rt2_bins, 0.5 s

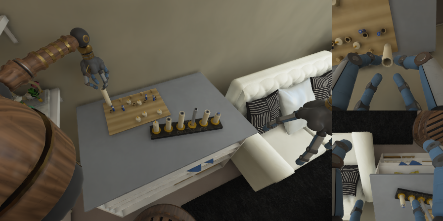R 584 -338 279, 2 -1 -100, 0 100 -1, 195, tips 0 -110 179, 109 0 179, 0 109 179, -109 0 179. L 621 674 200, 0 -1 -100, -97 23 0, 46, tips 0 33 179, 32 0 179, 0 -32 179, -33 0 179. Base. Head 22 50. Camera 107 31 806, 59 24 -77, 37 -93 0

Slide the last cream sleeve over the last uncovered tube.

0 128 128 128 128 128 128 0 128 128 128 128 128 128 128 128 128 128 128 128 127 130 122 128 128 128 195 128 128 128 128 128 128 128 128 128 128 128 128 128 128 128 128 128
